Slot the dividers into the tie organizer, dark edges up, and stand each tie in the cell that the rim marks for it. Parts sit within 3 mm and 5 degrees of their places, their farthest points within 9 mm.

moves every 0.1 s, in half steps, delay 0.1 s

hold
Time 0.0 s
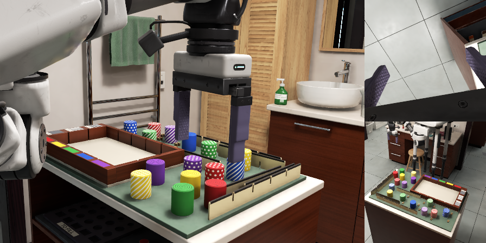C513 R511542372499600500442499582110e459510302

Re508510497
Re522526496
hold
hold
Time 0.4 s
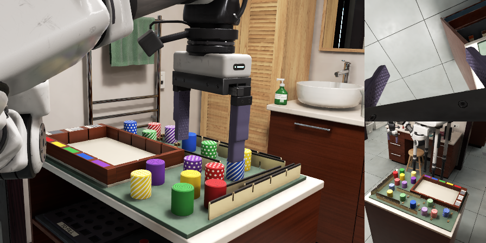C513 R511542372499600500442499582110e462514302

hold
hold
B501502501
B503507503
B505514506
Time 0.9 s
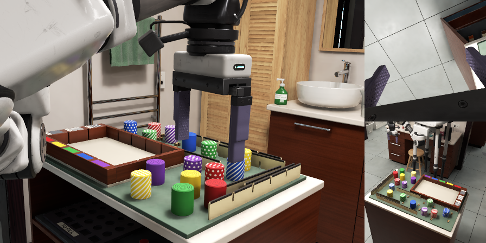C513 R510542373499600500442499581110e462513303

B507521510
B509527512
B511532514
B512536516
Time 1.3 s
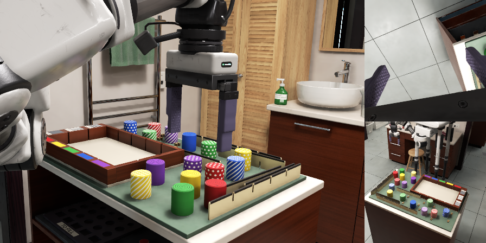C513 R506542388499600500439499580110e460513316

B513540518
B514542519
B515543520
B515544520
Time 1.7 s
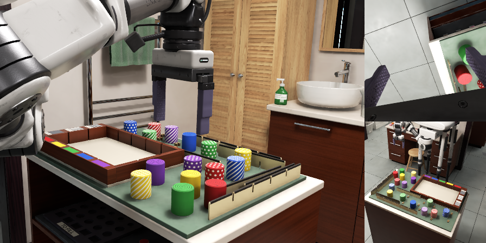C513 R499542412499600500435500576110e456513337

B515543519
B514541518
B513538517
B511535516
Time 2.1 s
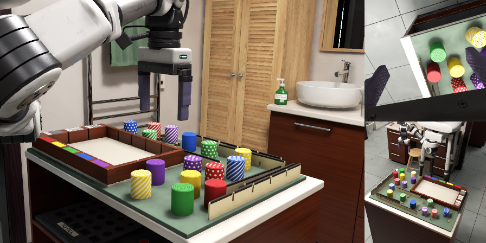C513 R490542435499600500431500573110e452513358

B510530514
B508525511
B507519508
B505512506
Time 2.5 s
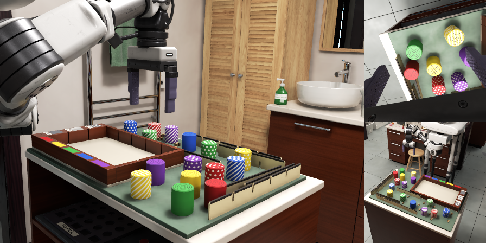C513 R484542450499600500429500570110e448513372

B502505503
hold
hold
hold
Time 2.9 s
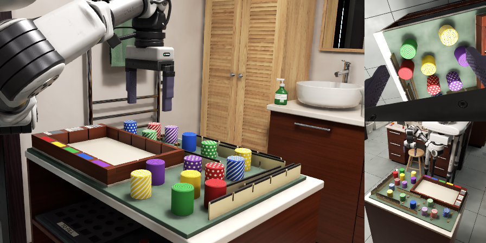C513 R483542451499600500428499570110e448513373

hold
hold
hold
R510506519500492500500
R524516544500482500460
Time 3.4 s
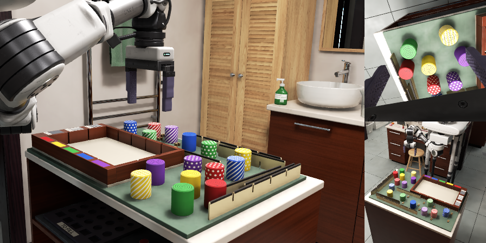C513 R483542451499600500428500570110e449514374

R539526569500472500460
R549530586500464500460e584500560
R553532595500460500500e587500572
R556534599500460498500e586506578
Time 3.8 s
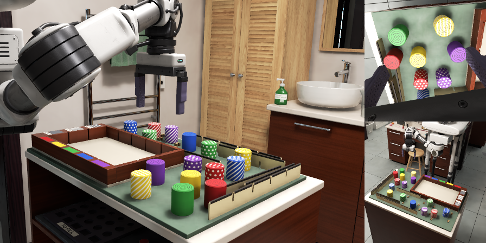C513 R491547466499600500415499553103e466514386

R556536599500460498460e582516582
R556534597502460500460e575518585
R556534597502460500460e567520586
R556534597502460498466e561520591
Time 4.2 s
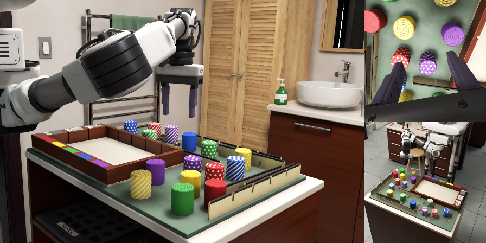C513 R502554487498600500404498526046e481517404

R556536597500458498500e555522593
R556536597500458500500e547522596
R556536597500460500500e542526598
R556534597502460498500e534524597
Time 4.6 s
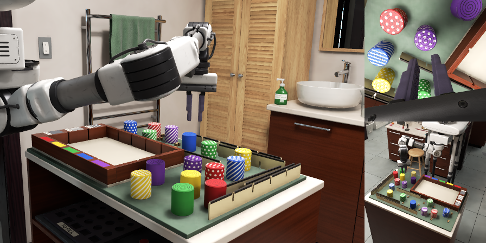C513 R513561507498600499400498497019e492522424

R556534597502460498500e528524600
R556534597502460498500e522524606
R556536597500460500500e515526611
R556536597500458500500e505522612
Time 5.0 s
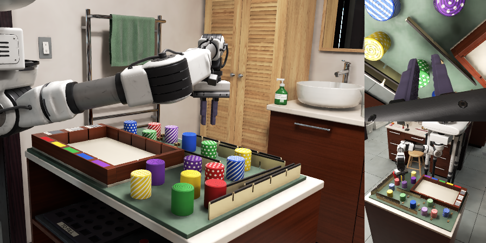C513 R524568527499600500405499469019e496527446

R555534595502458498500e499522615
R555536595502460498500e490522622
R555540595500462498500e477526633
R553544589500462498500e463522636
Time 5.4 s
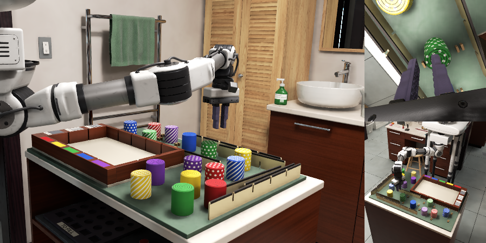C513 R535575547499600500418499443019e493532472

R541546566500470500500
R528538541502482498500
R514524519502492498500
R507508505
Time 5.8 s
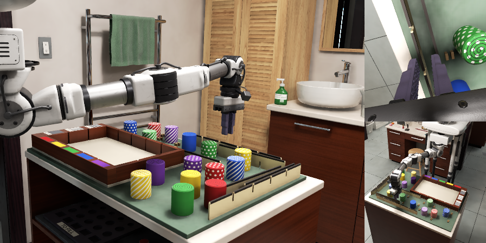C513 R542584560499600500429499429019e487536490

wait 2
R502500500
hold
R502506500
R506518501502500500500
